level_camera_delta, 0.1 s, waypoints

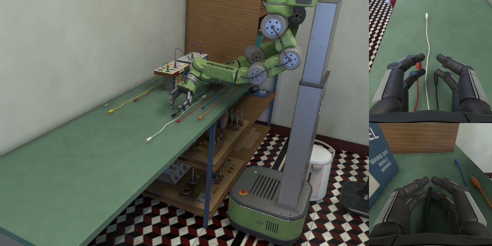R 234 706 2093, 41 32 86, 90 1 -43, 3, tips 18 -10 147, 18 10 146, -18 9 147, -18 -16 148. L -20 676 1553, -43 63 -64, -87 -10 49, 22, tips 18 19 147, 18 -19 147, -18 -19 147, -18 19 146. Base. Camera 742, 1 44 90, 100 -3 0

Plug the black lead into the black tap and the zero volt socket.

R503492496494508513499t500501500i500500501m500491496r500507498 L501500499501500501500t500500500i500500500m500500500r500500500 B500501500
